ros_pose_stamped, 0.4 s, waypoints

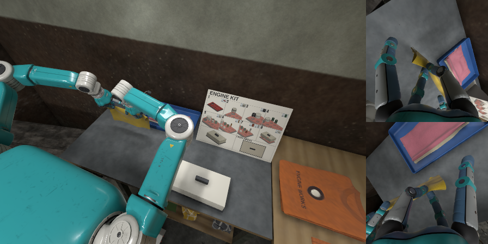R 519 19 186, 38 3 -93, -89 -25 -37, 0, tips 0 -6 124, 83 0 119, 0 7 125, -76 0 122. L 514 193 185, 39 0 -92, 88 27 38, 0, tips 0 7 125, 75 0 122, 0 -5 127, -75 0 121. Base. Camera 31 -405 782, 64 25 -72, 39 -92 3
right_pose: {position: {x: 0.5195, y: 0.0189, z: 0.1864}, orientation: {x: -0.779, y: 0.597, z: -0.143, w: 0.129}}
right_gripper: {position: 0.0000}
right_thumb: {thumb_x: 0.0000, thumb_y: -0.0058, thumb_z: 0.1236}
right_index: {index_x: 0.0833, index_y: 0.0000, index_z: 0.1186}
right_middle: {middle_x: 0.0000, middle_y: 0.0074, middle_z: 0.1251}
right_ring: {ring_x: -0.0757, ring_y: 0.0000, ring_z: 0.1219}
left_pose: {position: {x: 0.5139, y: 0.1927, z: 0.1846}, orientation: {x: 0.590, y: 0.782, z: 0.122, w: 0.160}}
left_gripper: {position: 0.0000}
left_thumb: {thumb_x: 0.0000, thumb_y: 0.0066, thumb_z: 0.1254}
left_index: {index_x: 0.0752, index_y: 0.0000, index_z: 0.1221}
left_middle: {middle_x: 0.0000, middle_y: -0.0048, middle_z: 0.1272}
left_ring: {ring_x: -0.0754, ring_y: 0.0000, ring_z: 0.1215}
base: {forward: 0.0000, left: 0.0000, turn_left: 0.000}

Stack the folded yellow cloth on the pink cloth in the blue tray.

right_pose: {position: {x: 0.6344, y: -0.0855, z: 0.1920}, orientation: {x: -0.773, y: 0.572, z: -0.203, w: 0.186}}
right_thumb: {thumb_x: 0.0000, thumb_y: 0.0074, thumb_z: 0.1158}
right_index: {index_x: 0.0852, index_y: 0.0000, index_z: 0.1180}
right_middle: {middle_x: 0.0000, middle_y: -0.0139, middle_z: 0.1105}
right_ring: {ring_x: -0.0754, ring_y: 0.0000, ring_z: 0.1217}
left_pose: {position: {x: 0.6234, y: 0.0899, z: 0.1903}, orientation: {x: 0.560, y: 0.778, z: 0.167, w: 0.230}}
left_thumb: {thumb_x: 0.0000, thumb_y: -0.0104, thumb_z: 0.1155}
left_index: {index_x: 0.0755, index_y: 0.0000, index_z: 0.1219}
left_middle: {middle_x: 0.0000, middle_y: 0.0200, middle_z: 0.1135}
left_ring: {ring_x: -0.0755, ring_y: 0.0000, ring_z: 0.1214}
